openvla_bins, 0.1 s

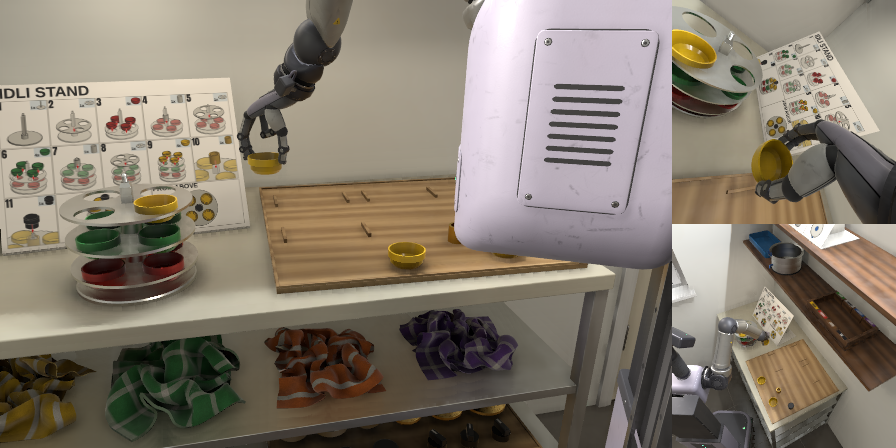R -115 -113 909, 1 94 35, -86 -17 48, 54, tips 12 6 105, 20 72 105, 5 73 106, -8 35 50. Base. Camera 384, 0 -94 -35

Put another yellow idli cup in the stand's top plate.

106 129 119 127 136 133 124 128 128 128 128 128 128 128 128 128 128 128 128 128 128 128
